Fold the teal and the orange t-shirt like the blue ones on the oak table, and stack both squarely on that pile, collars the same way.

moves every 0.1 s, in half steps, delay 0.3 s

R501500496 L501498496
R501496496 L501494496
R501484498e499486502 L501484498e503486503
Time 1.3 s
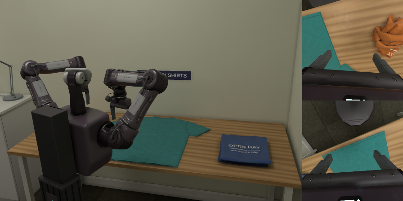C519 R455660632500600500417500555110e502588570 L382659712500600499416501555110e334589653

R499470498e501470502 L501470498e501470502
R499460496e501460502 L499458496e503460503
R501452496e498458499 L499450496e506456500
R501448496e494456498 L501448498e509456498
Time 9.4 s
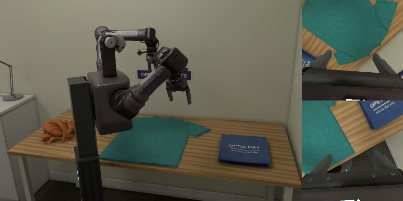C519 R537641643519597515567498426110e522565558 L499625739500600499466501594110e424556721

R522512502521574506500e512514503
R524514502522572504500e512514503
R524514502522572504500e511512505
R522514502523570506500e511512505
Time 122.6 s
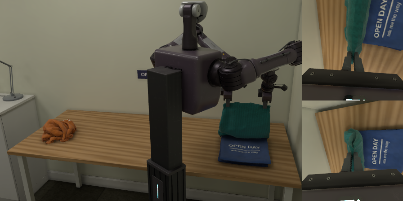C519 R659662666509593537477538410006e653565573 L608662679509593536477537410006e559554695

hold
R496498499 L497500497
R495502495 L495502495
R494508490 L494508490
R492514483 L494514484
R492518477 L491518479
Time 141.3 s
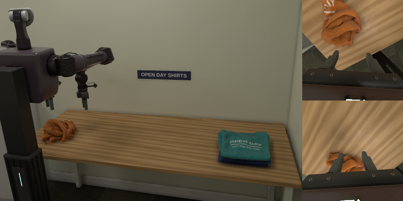C519 R376684751500600500543500409048e426585707 L326669720501600500563500422072e263572746

R471542515500498500503 L452494500500472500500e443496474
R474542514500498500500 L452494500502472501500
R472544513 L454494502502472501500
R472544513502498501500 L452494502500472500500
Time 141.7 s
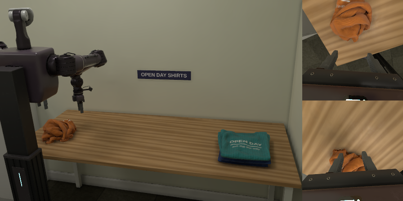C519 R366693757500600500545500411048e415590712 L313668721500600500577499436077e249572742

R472542513 L454494502500472500500
R476538512 L459496499500474500500
R479534509502498501500 L465496501499476502500e450540464
R486526507 L473496501499482502500e457564468
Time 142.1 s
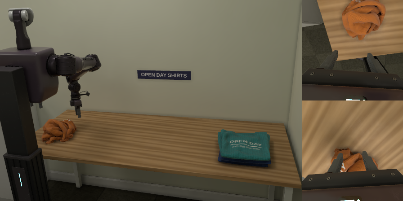C519 R360703761501600500547499412051e404597715 L303667722501600500589499454077e235573734

R490518506e478510498 L479498501499488502500e470552471
R495508503e479508503 L490498499e485524486
L499498498500498500500
hold
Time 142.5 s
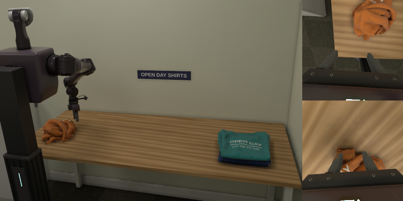C519 R355711764500600500548500412051e396602715 L294666723501600500596499471077e224581725

hold
R501498496
hold
R503498497
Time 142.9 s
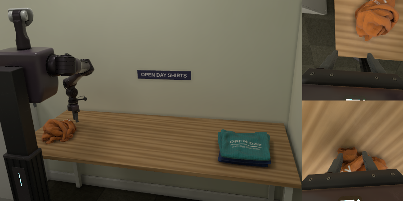C519 R354712764500600500548500412051e394603715 L293666723500600500596499473077e222584723

R505498495
hold
hold
hold
R499504498
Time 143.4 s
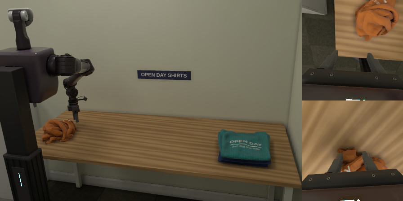C519 R354712764500600500548500412051e395603715 L292666723500600500596499473077e222584723

R495508497
R493512496
R493516496
R491520495
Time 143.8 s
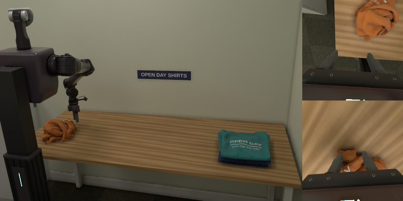C519 R354713764500600500547500412051e394603715 L293666723500600500596500473077e222584723

R488522497
R491524495
R495524497
R499526498
